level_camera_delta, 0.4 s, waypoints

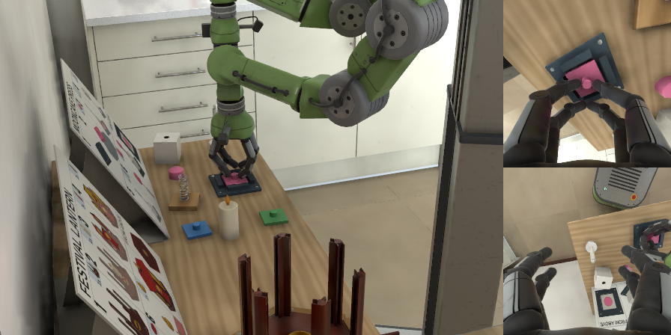R -75 540 1550, 1 100 0, 9 0 -100, 104, tips 18 -60 147, 18 60 147, -18 60 147, -18 -60 147. L -56 688 1354, 2 99 10, -97 0 25, 15, tips 18 15 146, 18 -16 146, -18 -8 144, -18 8 144. Base. Camera 721, -1 45 89, 100 3 0

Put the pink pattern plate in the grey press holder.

R451541477500470502474t500511500i500482500m500482500r500518500 L499473496500500500512t500506500i500494500m500488502r500512502
